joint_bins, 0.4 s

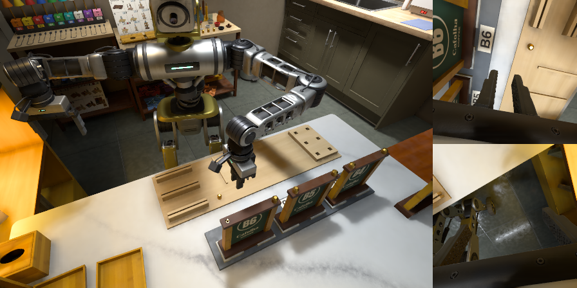R joints 107 103 -84 130 -78 110 -150, 249 -401 1033, 0 0 -100, 0 -100 0, 110. L joints 87 34 -87 97 -93 91 -12, 457 125 934, 0 0 -100, -96 -26 0, 23. Torso joints 398. Base. Camera 854 4 1512, -70 10 -71, 16 99 -1

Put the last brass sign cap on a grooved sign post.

128 128 128 128 128 128 128 255 96 118 108 142 92 99 157 76 128 128 128 128
